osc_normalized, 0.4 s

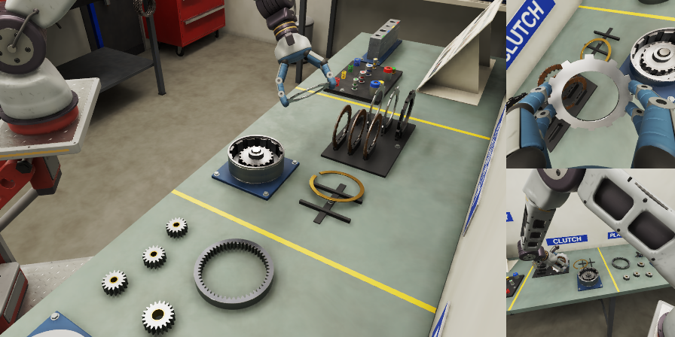R 860 -21 1040, 24 -64 -73, -94 4 -34, 108, tips 19 -62 147, 18 62 147, -18 62 147, -18 -62 147. Base. Camera 586 -927 1524, 11 78 -62, 99 -15 -1

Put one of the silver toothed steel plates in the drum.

[-0.507, -0.339, -0.150, 0.601, 0.041, -0.419, -0.48, 0.000, 0.000, 0.000, 0.000, 0.000, 0.000, 0.000, 0.000, 0.000, 0.000, 0.000, 0.000, 0.000, 0.000, 0.000]
